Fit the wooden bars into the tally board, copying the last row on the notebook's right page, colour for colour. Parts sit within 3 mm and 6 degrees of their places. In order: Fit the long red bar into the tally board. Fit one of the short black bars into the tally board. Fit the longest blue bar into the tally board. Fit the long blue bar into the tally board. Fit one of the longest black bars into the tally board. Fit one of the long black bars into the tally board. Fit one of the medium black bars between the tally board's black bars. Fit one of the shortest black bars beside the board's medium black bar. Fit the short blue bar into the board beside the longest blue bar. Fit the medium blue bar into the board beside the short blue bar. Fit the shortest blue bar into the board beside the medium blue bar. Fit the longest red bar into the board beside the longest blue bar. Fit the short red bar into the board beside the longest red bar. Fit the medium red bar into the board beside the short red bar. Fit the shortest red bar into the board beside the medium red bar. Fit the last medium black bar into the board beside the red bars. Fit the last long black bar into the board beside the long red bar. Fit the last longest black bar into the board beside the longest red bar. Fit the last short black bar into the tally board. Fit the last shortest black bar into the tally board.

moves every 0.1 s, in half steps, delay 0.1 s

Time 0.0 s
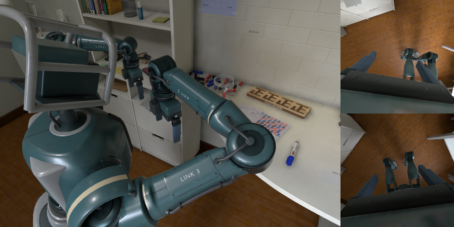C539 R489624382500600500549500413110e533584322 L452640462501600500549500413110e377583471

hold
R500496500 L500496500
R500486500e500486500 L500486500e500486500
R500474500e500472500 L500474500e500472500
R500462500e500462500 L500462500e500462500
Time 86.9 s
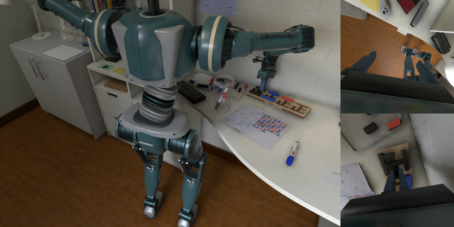C539 R616676513500600500571500570010e612581449 L431602545501600500593500463110e366546505

hold
R500504500
R498506502
R498508500
R498510500
R500514500
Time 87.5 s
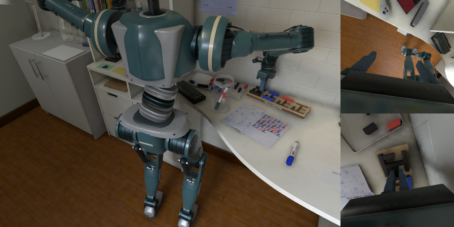C539 R616677513500600500571500570010e612582449 L431602545501600500593500463110e366546505

R500516500
R500514500
R500512500
R500510500
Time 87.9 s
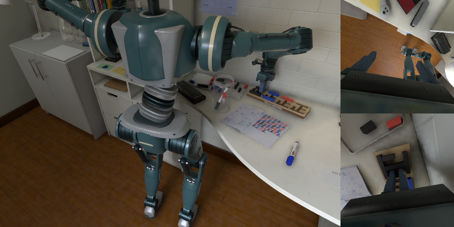C539 R616680513500600500571500570010e611584450 L431602545501600500593500463110e366546505

R500510500
hold
hold
hold
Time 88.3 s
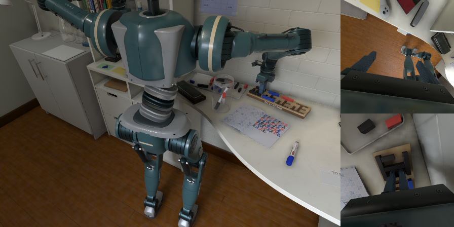C539 R616681513500600500571500570010e611584451 L431602545501600500593500463110e366546505

R500502500500500500510
R500502500500500500504
R500498500
R500490500
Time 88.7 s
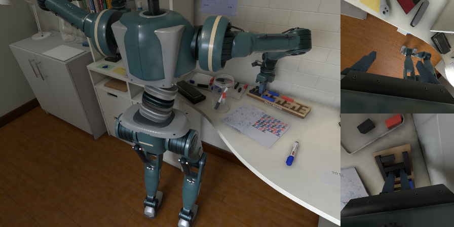C539 R616681513500600500571500570014e611584451 L431602545501600500593500463110e366546505

R500480500
R500474500
R491476504e502482500
R474484510
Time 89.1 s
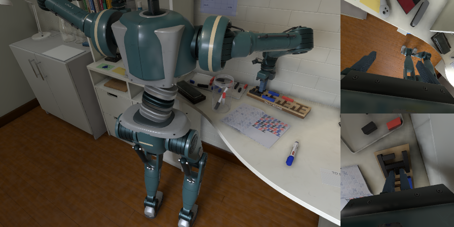C539 R615677513500600501571500570014e612582449 L431602545501600500593500463110e366546505

R448488524498498500505
R422490536
R403490545
R397494544500498500500e479496554
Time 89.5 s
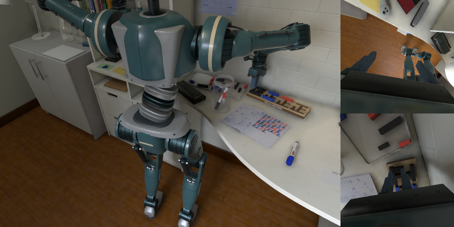C539 R600674520500600500571500571019e610581457 L431602545501600500593500463110e366546505

R397496544e473496563
R400500545
R399502543
R397500544500498500500
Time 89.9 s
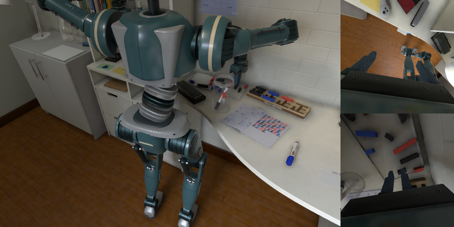C539 R578674530500600499570500571019e603582470 L431602545501600500593500463110e366545505

R398502546e453506566
R400502545e446506568
R400500545502498502500e444510562
R397502544e436512562
